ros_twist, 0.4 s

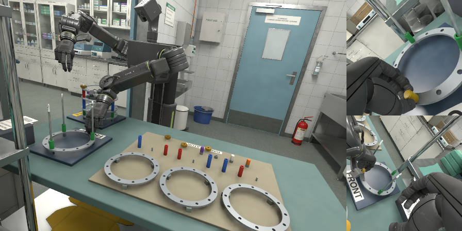R 568 29 261, 0 0 -100, 65 76 0, 30, tips 12 18 105, 20 61 105, 5 61 105, -8 34 56, -17 33 50. L 587 248 51, 9 3 -100, -86 -49 -9, 5, tips 12 -31 104, 20 -51 105, 5 -46 105, -8 -35 48, -18 -34 43. Base. Camera 964 908 400, -76 -56 -33, -62 77 13

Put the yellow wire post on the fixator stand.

right_twist: {linear: {x: 0.000, y: 0.000, z: 0.000}, angular: {x: 0.00, y: 0.00, z: 0.00}}
right_gripper: {position: 0.029}
right_thumb: {thumb_x: 0.000, thumb_y: 0.000, thumb_z: 0.000}
right_index: {index_x: 0.000, index_y: 0.000, index_z: 0.000}
right_middle: {middle_x: 0.000, middle_y: 0.000, middle_z: 0.000}
right_ring: {ring_x: 0.000, ring_y: 0.000, ring_z: 0.000}
right_little: {little_x: 0.000, little_y: 0.000, little_z: 0.000}
left_twist: {linear: {x: 0.000, y: 0.000, z: 0.000}, angular: {x: 0.00, y: 0.00, z: 0.00}}
left_gripper: {position: 0.010}
left_thumb: {thumb_x: -0.004, thumb_y: 0.021, thumb_z: 0.004}
left_index: {index_x: 0.000, index_y: -0.021, index_z: 0.005}
left_middle: {middle_x: 0.000, middle_y: -0.010, middle_z: 0.001}
left_ring: {ring_x: 0.000, ring_y: 0.000, ring_z: 0.000}
left_little: {little_x: 0.000, little_y: 0.000, little_z: 0.000}
cmd_vel: {linear: {x: 0.000, y: 0.000}, angular: {z: 0.000}}
